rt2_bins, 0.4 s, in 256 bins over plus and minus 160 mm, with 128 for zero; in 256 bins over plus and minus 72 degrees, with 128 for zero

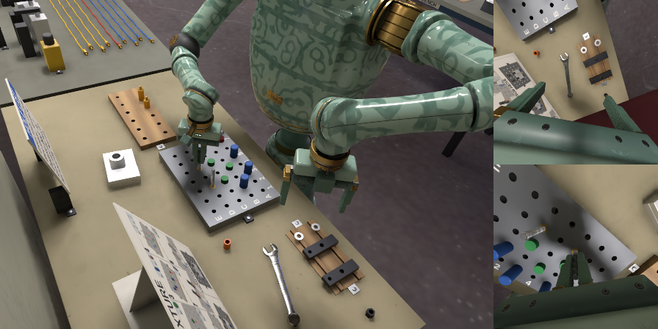R 374 -53 930, 1 0 -100, 66 -75 1, 9. L 387 333 1106, -1 1 -100, -65 76 1, 110. Base. Camera 871 563 1681, -54 -47 -69, -72 68 10

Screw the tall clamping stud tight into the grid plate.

0 127 128 128 128 128 118 254 128 128 128 128 128 128 0 128 128 128
